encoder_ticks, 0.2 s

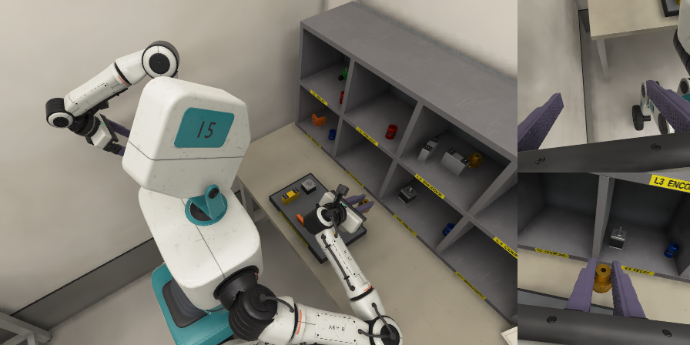R joints 62 38 -65 132 18 -93 69, 536 -110 976, 87 9 -49, 10 -99 0, 23. L joints 159 14 26 125 31 101 15, -2 402 1101, 53 2 -85, 4 -100 0, 128. Torso joints 296. Camera -10 -433 1847, 29 55 -78, 85 -52 -5
2750,2475,1314,3551,2256,995,2829,23,3857,2207,2346,3473,2397,3199,2215,128,296

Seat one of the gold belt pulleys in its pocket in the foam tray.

2695,2457,1246,3581,2155,951,2892,0,3858,2207,2345,3474,2397,3198,2214,128,296
